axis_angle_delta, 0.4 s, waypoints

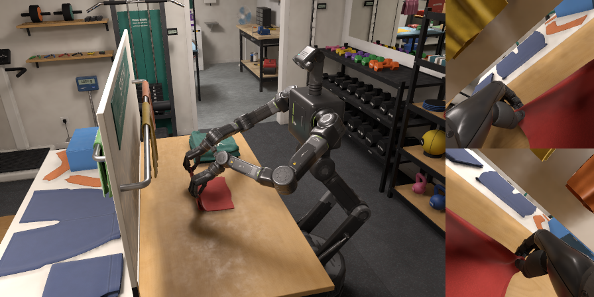R 616 -124 886, 18 0 -98, 98 0 18, 0, tips 11 41 123, 20 55 125, 4 57 125, -12 51 119, -27 51 109. L 617 111 888, 18 0 -98, -98 1 -18, 2, tips 12 -41 123, 16 -58 126, 4 -57 125, -12 -52 120, -28 -53 109. Base. Camera 763 1554 1837, -17 -88 -44, -98 21 -3

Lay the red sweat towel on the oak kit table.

right position: 1.9 -0.1 -2.1; rotation: 0.09 -0.99 0.04 0.6; thumb: 0.8 3.1 -1.6; index: 0.0 -1.9 -0.9; middle: 0.1 -1.0 -0.5; ring: 0.0 0.0 0.0; little: 0.0 0.0 0.0
left position: 1.9 0.1 -2.2; rotation: 0.10 -0.99 -0.04 0.7; gripper: 0.0; thumb: 0.7 -3.1 -1.6; index: 0.3 2.1 -0.9; middle: 0.1 0.9 -0.4; ring: 0.0 0.0 0.0; little: 0.0 0.0 0.0
base: 0.0 0.0 0.0
